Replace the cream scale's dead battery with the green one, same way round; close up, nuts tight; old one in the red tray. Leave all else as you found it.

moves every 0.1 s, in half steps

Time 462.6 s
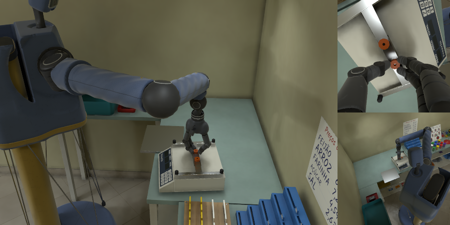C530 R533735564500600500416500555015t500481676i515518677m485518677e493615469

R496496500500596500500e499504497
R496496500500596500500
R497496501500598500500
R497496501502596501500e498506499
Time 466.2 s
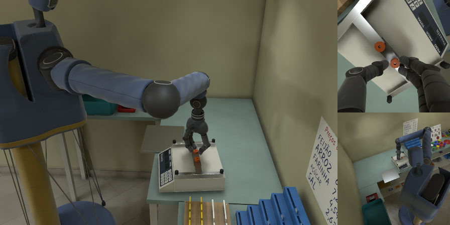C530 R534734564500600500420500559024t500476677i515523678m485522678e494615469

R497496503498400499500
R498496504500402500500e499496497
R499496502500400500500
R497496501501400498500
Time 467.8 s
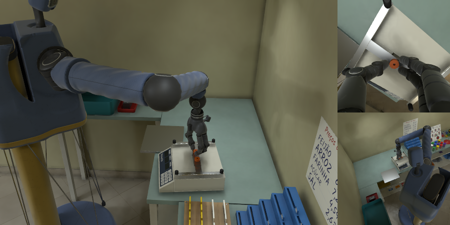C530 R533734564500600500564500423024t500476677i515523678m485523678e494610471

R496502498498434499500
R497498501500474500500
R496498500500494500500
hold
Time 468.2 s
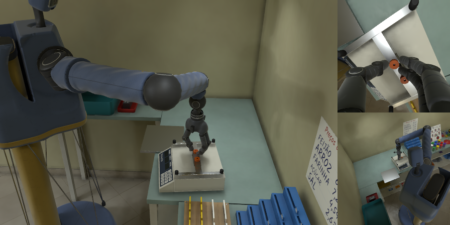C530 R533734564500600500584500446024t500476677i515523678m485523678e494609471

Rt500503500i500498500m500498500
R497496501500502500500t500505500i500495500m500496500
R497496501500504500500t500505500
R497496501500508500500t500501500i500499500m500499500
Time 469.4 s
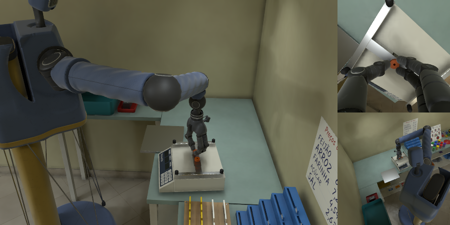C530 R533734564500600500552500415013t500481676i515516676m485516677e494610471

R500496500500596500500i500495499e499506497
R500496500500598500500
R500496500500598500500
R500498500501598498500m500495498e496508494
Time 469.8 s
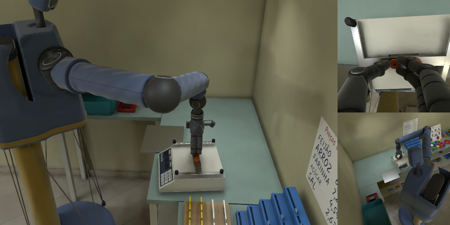C530 R533734565500600500485500401013t500481676i515516677m485516677e494612471

R501496498501598498500
R501496498500598500500
R501498498500598500500e502506501
R499498497500598500500
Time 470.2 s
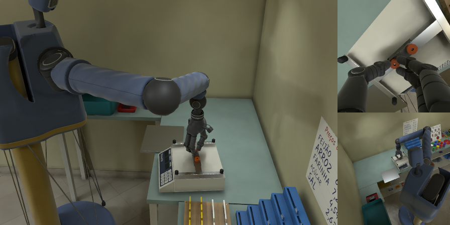C530 R533734564500600500424500435012t500481676i515516677m485517677e494613470

R499496497500600500500
R497498497500600500500e495508491
R496498498500598500500
R496496498500596500500
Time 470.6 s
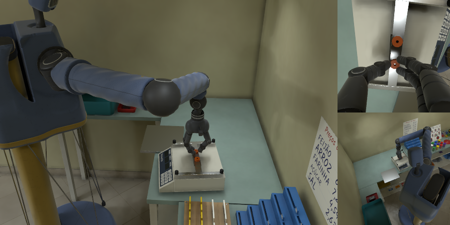C530 R534734564500600500400500502012t500482676i515516677m485517677e494614470

R496498498500596500500e498508495
R496496498501596498500
R496496498501598498500i500494498m500493497e494504493
R496498500502596501500
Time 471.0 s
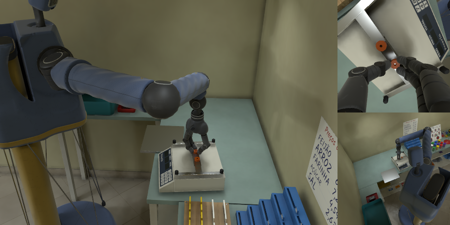C530 R533734563501600500425501566012t500482676i515516677m485517677e493615469

R496498500502596501500
R497496501500596500500e501508498
R497498501500598500500
R497498503500598500500e499502497
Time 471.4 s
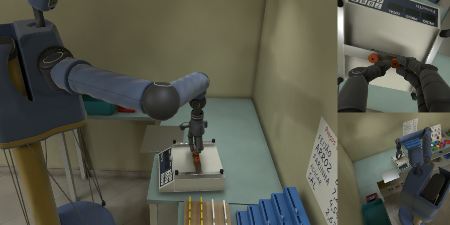C530 R533734563500600500487500599011t500483675i515517677m485516676e493616469

R497498503502596501500
R497498503502594501500
R497498501500596500500e498504495
R498498504500598500500
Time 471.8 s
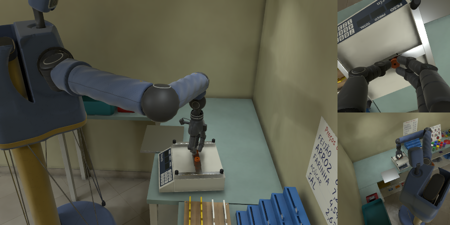C530 R532734563500600500554500584011t500483675i515517677m485516676e493617468

R498498504501596498500
R499498502501596498500e497506497
R499498502502596501500
R499498502502594501500
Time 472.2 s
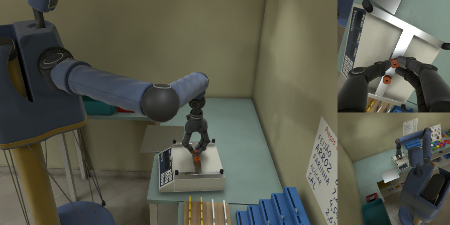C530 R532734564500600500596500529011t500482675i515516677m485515676e493618468

R499498502501568498500t500507498i500495498m500497500e497504497
R499498502501532498500t500503500i500498500m500500501
R500498500
hold
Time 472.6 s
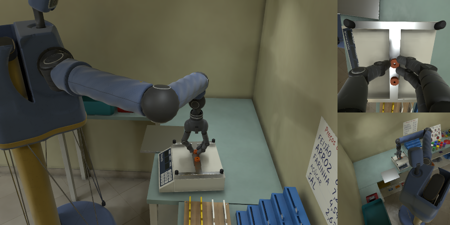C530 R532734564500600500600500498012t500481676i515516677m485516677e493618468

Rt500503499i500499499m500501500
R500500500498496499500t500502499m500501500
R499500502t500500499i500501500
R499498502500494500500t500498500i500502500m500501500
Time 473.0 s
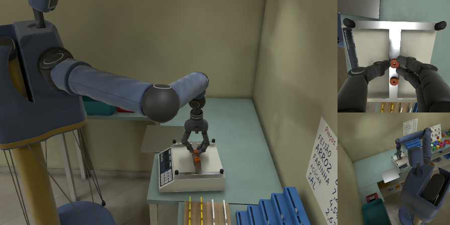C530 R532734564500600500600500499014t500480676i515516677m485517677e493618469

R498494499500490500500t500497500i500504500m500503500
R498494499500462500500t500497500i500504500m500504500
R497494501498428499500m500503500e499496497
R497496501498408499500t500498500i500503500
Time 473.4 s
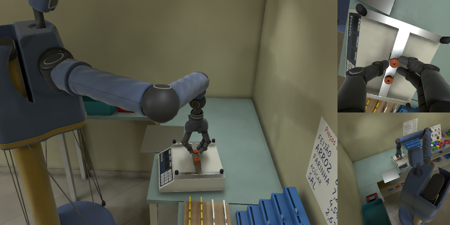C530 R533734564500600500594500535021t500477676i515520677m485520677e493618468

R497496501498402499500i500503501m500502501e498496495
R498498499500400500500m500502501
R498496499500400500500m500502501e497496497
R498498499498402499500
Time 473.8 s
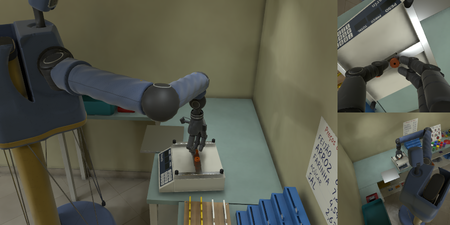C530 R533734563500600500546500589024t500476676i515523678m485522678e493617468

R499496502498402499500
R499498502500400500500m500501500e498496499
R499496502500400500500
R499496502498402499500
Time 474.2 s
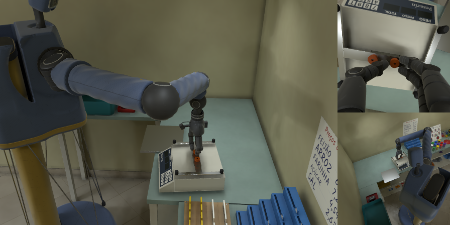C530 R533734564500600500476500597024t500476676i515523678m485523678e493616469

R499496502498402499500e502496501
R499496502500400500500
R499496502500402500500
R497498501498402499500e499496497
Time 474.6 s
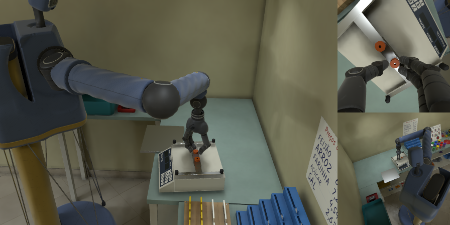C530 R533734564500600500417500556024t500476676i515523678m485523678e493615469

R498496504499400497500
R497496503498400499500
R497496503498402499500e499496497
R499498502500402500500
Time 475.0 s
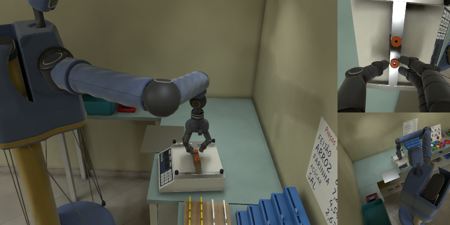C530 R533734564500600500401500487024t500476676i515523678m485523678e494614470

R498496504500402500500e500494500
R497498503498402499500
R495496502498400499500e500494500
R495498502500402500500
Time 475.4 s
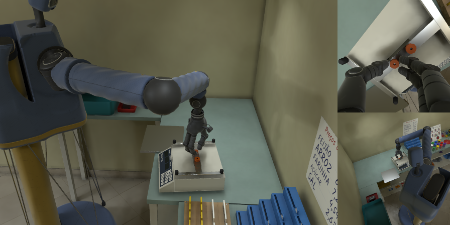C530 R533734564500600500435500424024t500476676i515523678m485523678e494612471

R497496503500400500500e497496497
R496496500500402500500
R496496500498402499500e500494500
R495498502498400499500
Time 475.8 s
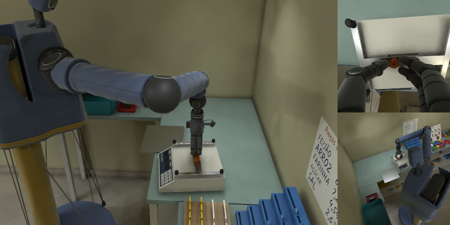C530 R533734564500600500501500400024t500476676i515523678m485523678e494611471

R497496503500400500500
R496498500500400500500e498496499
R496500498500402500500
R496500500498402499500
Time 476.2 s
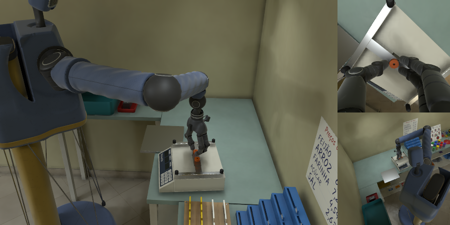C530 R533734564500600500568500427024t500476676i515523678m485523678e494610471

R496502500498424499500
R497498501501462498500e496496498
hold
R497496501
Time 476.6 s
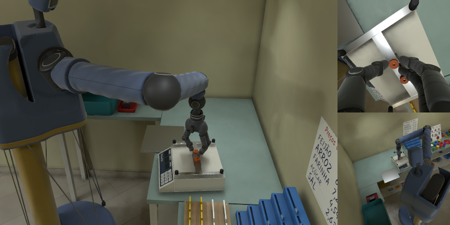C530 R533734564501600500585499447024t500476676i515523678m485523678e494609471

hold
hold
R497496501499502502500t500503500i500496500m500496500
R497496501499504502500t500504500i500495500
R497498501500506500500t500504500i500495500m500496500
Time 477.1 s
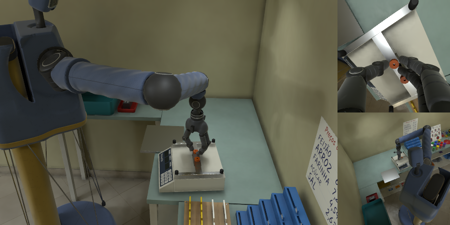C530 R533734564500600500584500445020t500478676i515520678m485520678e494609472

R497498501500508500500t500501500i500499500m500499500
R497496501500512500500t500503499i500498499m500498499
R497496501500516500500t500507497i500495498m500495498
R497498501500520500500t500510496i500493497m500493497
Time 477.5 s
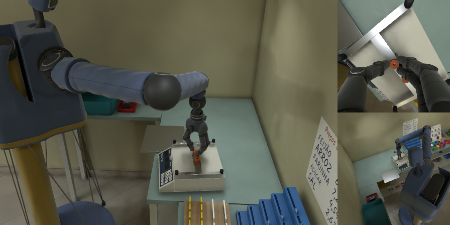C530 R532734564500600500579500438015t500480676i515517677m485518677e494609471

R499498502500528500500
R499496502500554500500t500510497i500494498m500494499
R499496502500582500500m500495499
R500496500501594498500e497504497
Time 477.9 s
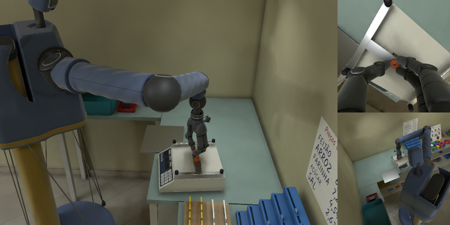C530 R533734564499600500550500413012t500481676i515516677m485516677e494611471

R500496500501596498500t500510496i500494498m500494498
R500496500500598500500
R500498500500598500500
R500498500500600500500e502508501
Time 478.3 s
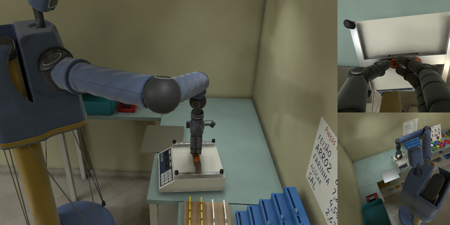C530 R533734565500600500481500402011t500482676i515515677m485516677e494612471

R500498500500600500500
R500498500500602500500
R498498499500600500500e496508494
R498498499500598500500
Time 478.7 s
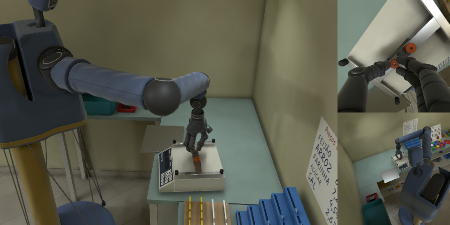C530 R533734564500600500420500440011t500482675i515515677m485516677e494613470

R498498499500596500500
R498498499500596500500e499506497
R498498499500596500500t500509497m500492497
R498498499500598500500
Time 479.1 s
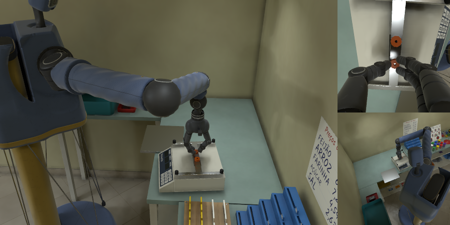C530 R534734564500600500400500506010t500483675i515515677m485516677e494614470

R496498498500598500500t500507498i500495499m500493498e496508494
R496498500500596500500
R496498500500596500500t500504499i500497500m500495499
R496500500500596500500t500502500i500499500m500497499e499508497
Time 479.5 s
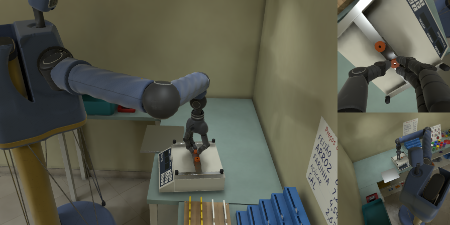C530 R533734564500600500429500570011t500482676i515515677m485516677e494616469

R497500501500596500500
R497500501500596500500t500502499e499504497
R497500501500596500500
R497500501500596500500m500497499
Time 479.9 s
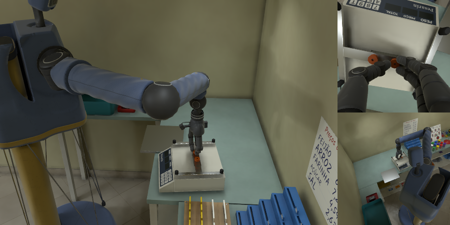C530 R533734563500600500491500600012t500482676i515516678m485516677e494616469

R497500501501596498500e497506497
R497498501501596498500
R497498501500596500500
R497500501502596501500e498506499
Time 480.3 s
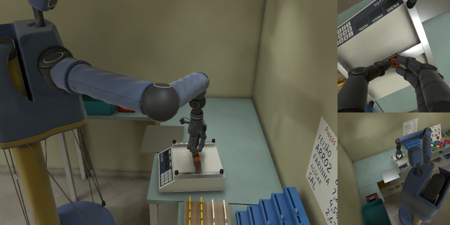C530 R533734564500600500558500581012t500481676i515516677m485516677e493618469

R497500501500596500500
R497498501500596500500m500498499
R498500504500596500500e498506495
R499498502501590498500
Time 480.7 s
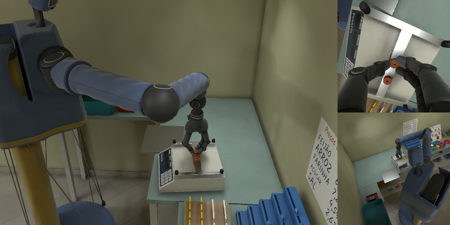C530 R532734564500600500597500525012t500481676i515515677m485516677e493618469

R497498501500556500500
R497500501500522500500t500504499
hold
hold
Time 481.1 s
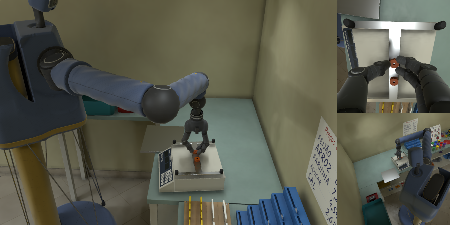C530 R532734564500600500600500499012t500481676i515515677m485515677e493619468

R497498501500496500500t500503499m500499500
R497498501500494500500t500501500i500499500m500499500
R497496501498492499500t500499500i500501500m500501500
R497494501498484499500t500498500i500502500m500502500
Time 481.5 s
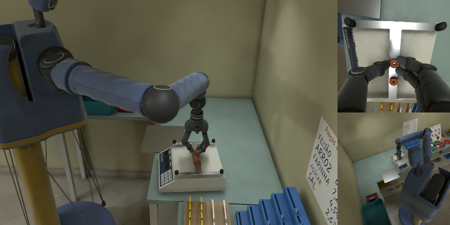C530 R532734564500600500600500502013t500480676i515515677m485515677e493619469

R497494501500454500500t500496500i500504500m500504500
R498496499500420500500m500504500e497494497
R498496499500404500500t500498500i500505500m500504500
R497496501498402499500m500503501
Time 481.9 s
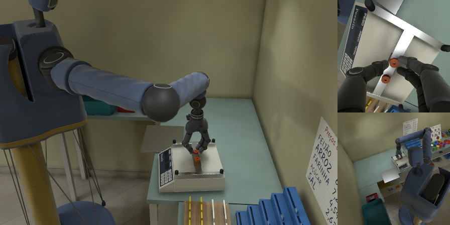C530 R533734564500600500587500549021t500476676i515519677m485519677e493618469

R497498501498402499500m500503501e499498497
R498496499500400500500t500499500i500502501
R500496500500400500500e497496497
R500498500500402500500
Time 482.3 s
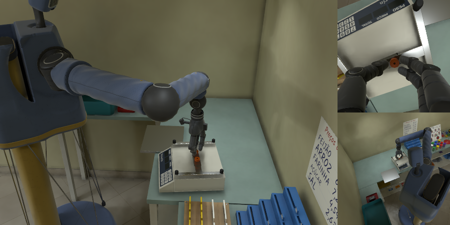C530 R533734563500600500532500595024t500476676i515523678m485522678e493617468

R499502502498402499500
R497504501498420499500e503498503
R497502501500458500500
R497500501
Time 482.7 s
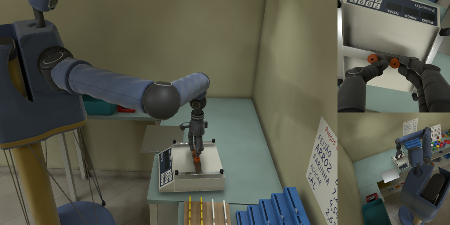C530 R533735564500600500479500598024t500475676i515523678m485522678e494616469

hold
hold
Rt500503500i500496499m500498500
R497498503500504500500t500505500i500494499m500496500
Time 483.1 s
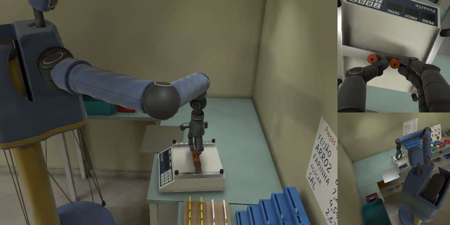C530 R533735563500600500479500598022t500477676i515521678m485521678e494616469

R495498502500508500500i500495500
R496496500501510498500t500501500i500500501m500500501
R497496501501510498500t500504498i500498499m500498499
R497498501500514500500t500511496i500493497m500493497
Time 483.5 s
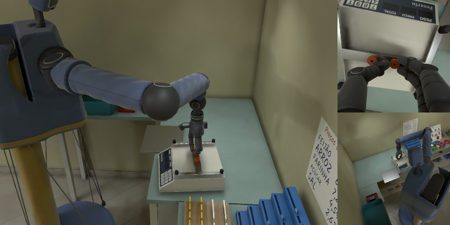C530 R533735564500600500486500599016t500480676i515518678m485518678e493617469

R497498501500520500500t500516493i500488495m500488495
R497496503500530500500
R497496503500556500500t500515494i500488496m500490497
R497496503500582500500i500489496e500502500
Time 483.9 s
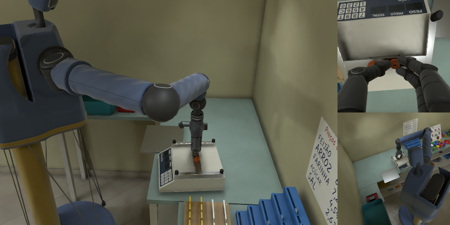C530 R533735563500600500518500598012t500482675i515516677m485516677e493618469

R497496503500596500500
R497496503500598500500
R497496503500596500500e499506497
R497496503500590500500
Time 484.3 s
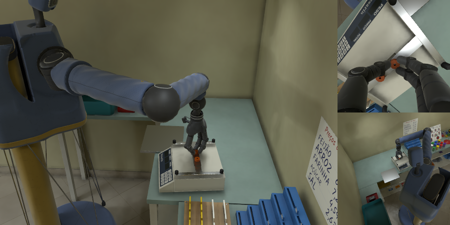C530 R532735564500600499578501563012t500482675i515516677m485516677e494618469

R498496504501558498500
hold
hold
R499496502500500500500
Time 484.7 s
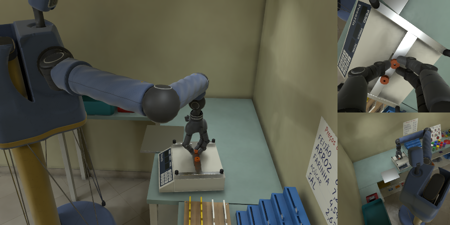C530 R532735564500600500588500548012t500482675i515516677m485516677e493619469

hold
Rt500511495i500492497m500493497
R499494502500496500500t500504499i500497499m500498499
R499492502500494500500t500499500i500501500m500501500
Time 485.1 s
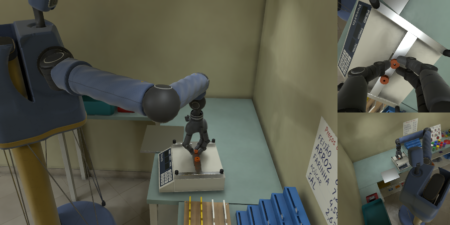C530 R532735564500600500587500549013t500481676i515517677m485516677e494618469

R499490502500492500500t500498500i500502500m500502500
R497488501501486498500t500498500i500503500m500503500
R497490501501456498500t500499499e496494498
R498496499500422500500i500502500m500503500e498494499
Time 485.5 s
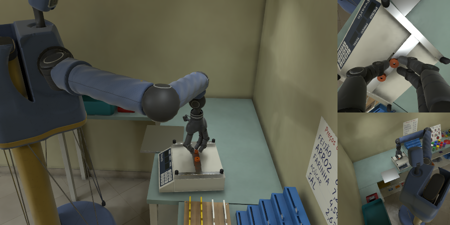C530 R533734564500600500574500568018t500478676i515519677m485519677e493618469

R498498499500406500500t500499500i500503500m500503500
R498502499500404500500t500498501m500503501
R498502499498416499500i500502501e500498500
R497502501498450499500
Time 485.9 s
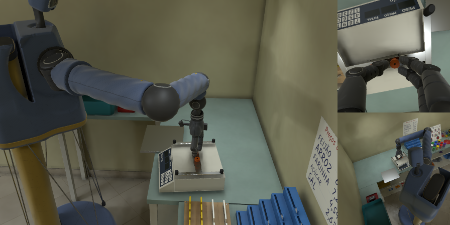C530 R533735563500600500519500598023t500477676i515522678m485522678e493617469

R498500504
R497500501500498500500t500499500m500501500
hold
hold
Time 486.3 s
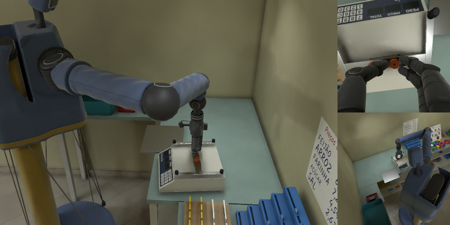C530 R533735564500600500516500599024t500476676i515522678m485523678e493617469

Ri500501500
Rt500504500i500495500m500496500
R497496501500502500500
R497496501500506500500t500504500i500495500m500496500
R497498501500508500500t500501500i500499500m500499500
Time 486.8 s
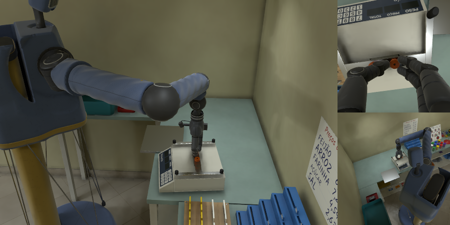C530 R533735563500600500518500598017t500479676i515519678m485519678e493617469

R497498501500510500500t500505498i500496498m500497499
R497496503500512500500t500508497i500494497m500495498
R497496503500514500500t500507497i500495498
R497496501500516500500t500507497i500495498
